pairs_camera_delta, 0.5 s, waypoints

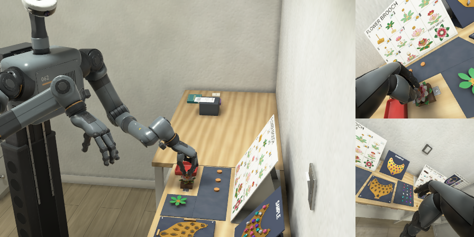R -240 105 1358, 2 92 38, 84 20 -51, 96, tips 17 -13 122, 29 106 123, 6 107 125, -18 107 121. L 38 218 1836, 0 93 38, -100 2 -5, 5, tips 16 -36 124, 24 -58 125, 6 -58 125, -13 -42 58. Base. Camera 967, -2 -92 -38

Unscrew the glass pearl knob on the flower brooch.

R: position x=+0 y=+0 z=+1 | L: position x=+4 y=-1 z=+2 rotation rx=+0.0 ry=-58.2 rz=-24.7 grip=-5 thumb thumb_x=+1 thumb_y=-8 thumb_z=-2 index index_x=+0 index_y=+3 index_z=-1 middle middle_x=+0 middle_y=+4 middle_z=-2 ring ring_x=+0 ring_y=+0 ring_z=+0 | base forward=+0 left=+0 turn_left=+0.0
